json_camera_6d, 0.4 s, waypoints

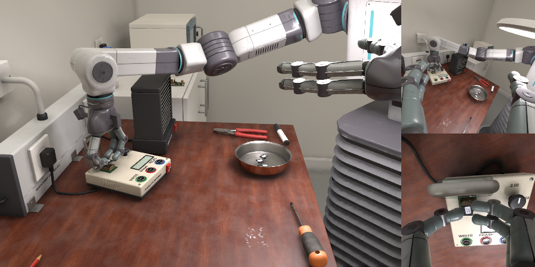R -226 70 914, 1 91 42, 41 -39 83, 11, tips 0 -16 129, 12 13 130, -12 13 130. L 181 -103 519, -47 -30 83, 86 -38 35, 126, tips 0 75 145, 12 -74 147, -12 -74 147. Camera 508, -1 -91 -42
{"right": {"position": [-0.226, 0.070, 0.914], "rotation": [-0.914, -0.164, 0.370, 0.405, -0.391, 0.827], "gripper": 0.011, "thumb": [0.000, -0.016, 0.129], "index": [0.012, 0.013, 0.130], "middle": [-0.012, 0.013, 0.130]}, "left": {"position": [0.181, -0.103, 0.519], "rotation": [-0.213, -0.873, -0.439, 0.855, -0.384, 0.348], "gripper": 0.126, "thumb": [0.000, 0.075, 0.145], "index": [0.012, -0.074, 0.147], "middle": [-0.012, -0.074, 0.147]}}

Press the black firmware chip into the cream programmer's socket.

{"right": {"position": [-0.227, 0.080, 0.919], "rotation": [-0.914, -0.166, 0.370, 0.406, -0.389, 0.827], "gripper": 0.000, "thumb": [0.000, -0.011, 0.127], "index": [0.012, 0.009, 0.128], "middle": [-0.012, 0.008, 0.128]}, "left": {"position": [0.181, -0.104, 0.519], "rotation": [-0.213, -0.873, -0.438, 0.855, -0.383, 0.348], "gripper": 0.126, "thumb": [0.000, 0.075, 0.145], "index": [0.012, -0.074, 0.147], "middle": [-0.012, -0.074, 0.147]}}
